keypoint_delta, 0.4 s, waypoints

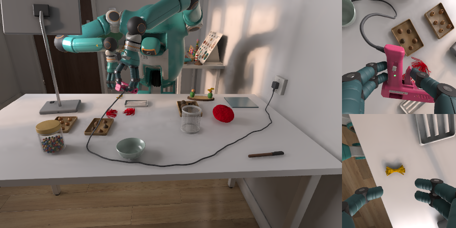R -302 389 1134, 3 100 -1, -12 0 -99, 50, tips 0 -34 131, 12 33 132, -12 33 132. L -185 275 830, -24 96 -11, -82 -14 55, 37, tips 0 27 146, 12 -27 147, -12 -27 147. Base. Camera 452, 1 43 90, 100 -3 0

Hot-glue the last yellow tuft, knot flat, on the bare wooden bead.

R497512506490501497497501505t500500501i500500500m500500500 L500500500512501493488497509t500491498i500507499m500507497 B500500500
